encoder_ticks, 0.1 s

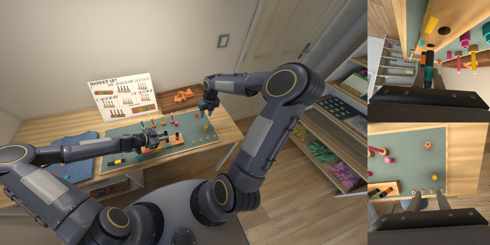R joints 11 26 8 95 -27 61 10, 476 -284 201, 0 0 -100, 1 -100 0, 40. L joints 35 60 48 119 34 0 60, 442 -22 132, 26 -83 -50, 95 30 0, 21. Torso joints 551. Base. Camera 45 -21 757, 59 -17 -79, -28 -96 0
2172,2344,2140,3130,1736,2737,2160,40,2451,2732,2589,3405,2432,2052,2727,21,551,0,0,2048

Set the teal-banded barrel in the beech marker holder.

2172,2343,2140,3130,1736,2737,2160,40,2450,2748,2581,3398,2427,2049,2722,17,551,0,0,2048
